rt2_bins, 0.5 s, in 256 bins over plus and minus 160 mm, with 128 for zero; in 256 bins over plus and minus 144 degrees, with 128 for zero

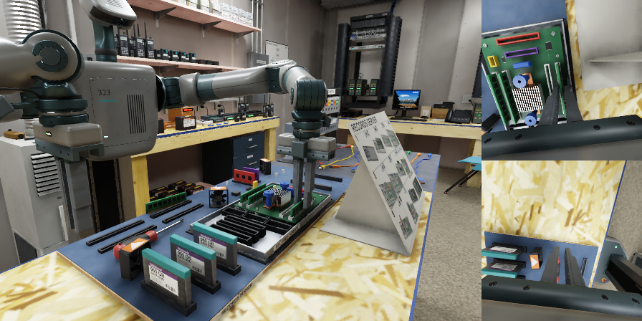R 508 -306 108, 0 0 -100, -100 -5 0, 13. L 694 138 52, 0 0 -100, 100 5 0, 13. Camera 993 -475 325, -61 75 -24, 78 63 0

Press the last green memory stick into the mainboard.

0 128 128 128 128 128 128 228 123 125 159 128 128 128 228
